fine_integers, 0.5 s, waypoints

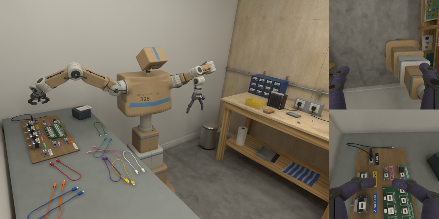R -216 -756 212, -66 -1 -75, -1 100 0, 26, tips 0 -22 130, 0 21 131. L 314 262 194, 0 0 -100, 0 -100 0, 126, tips 0 75 146, 0 -74 147. Base. Camera 1461 -778 814, -77 51 -38, 53 85 6
-21638,-75634,21185,55,-24150,65,2552,0,-2160,13002,0,2052,13088,31352,26215,19355,-31415,-20,19,12610,0,7456,14602,0,-7402,14656,0,0,0

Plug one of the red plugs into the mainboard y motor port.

-21595,-75593,21183,145,-24014,9,2538,0,-2219,12953,0,2070,13104,31362,26204,19353,-31439,-24,30,12610,0,7456,14602,0,-7402,14656,11498,1829,-541
